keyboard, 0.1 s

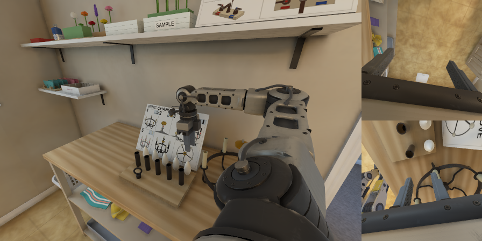R 39 332 496, 9 99 -5, 47 1 89, 38. L -347 59 17, 0 100 0, -47 0 -88, 110. Base. Head -62 24. Camera 1387, 0 41 91, 100 0 0

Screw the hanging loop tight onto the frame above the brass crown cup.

R> a24 f10 w2 q4 j1 x3
